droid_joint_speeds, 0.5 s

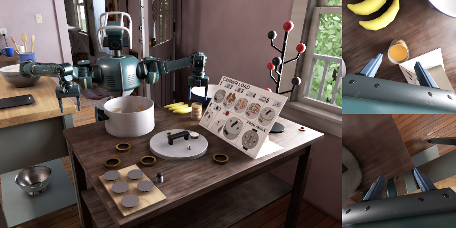R joints 127 64 -112 112 109 -96 45, 397 -300 128, -1 0 -100, 0 -100 0, 72. L joints 126 66 -114 95 -75 98 1, 441 391 133, 0 0 -100, 43 90 0, 80. Torso joints 242. Base. Camera 1773 -188 638, -88 28 -39, 30 95 0

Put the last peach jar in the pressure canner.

[0.00, 0.00, 0.00, 0.00, 0.00, 0.00, 0.00, 0.35, -0.07, 0.05, -0.02, 0.07, -0.05, -0.08, 0.03, 0.27, 0.000, 0.000, 0.000, 0.000]
